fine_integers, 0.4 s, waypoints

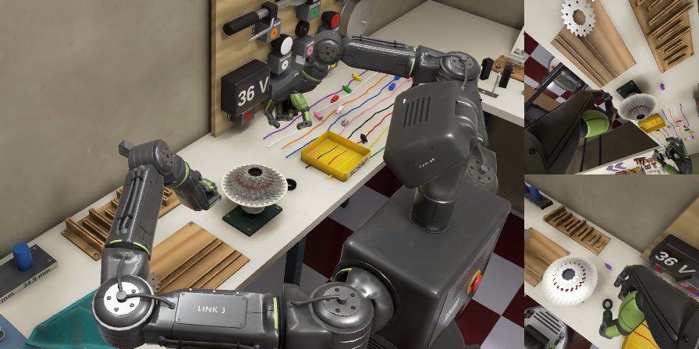R 494 -260 198, -34 26 -90, 94 15 -31, 31, tips 16 15 107, 16 78 108, 6 43 74, -10 40 66, -21 39 60. L 473 23 229, -2 -98 -20, 11 -20 97, 0, tips 33 -78 94, 29 -110 121, 5 -40 64, -10 -38 59, -22 -38 55. Base. Camera -211 768 1067, 47 -62 -63, -77 -64 5
49396,-25993,19788,-18027,-20093,507,3081,1576,1502,10746,1578,7846,10790,620,4320,7415,-980,4006,6628,-2102,3867,5977,47273,2286,22872,17749,854,-1008,0,3267,-7793,9423,2888,-10997,12101,544,-4050,6410,-1017,-3750,5914,-2168,-3788,5457,0,0,0

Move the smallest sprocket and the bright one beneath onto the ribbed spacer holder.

49378,-24627,20353,-18833,-16532,690,3218,1570,1506,10746,1570,7832,10785,621,4321,7426,-986,4010,6558,-2072,3860,5983,47505,332,22933,17730,852,-1006,0,3263,-7906,9489,2896,-11128,12028,542,-4050,6418,-1034,-3786,5890,-2162,-3763,5508,-1,8,0
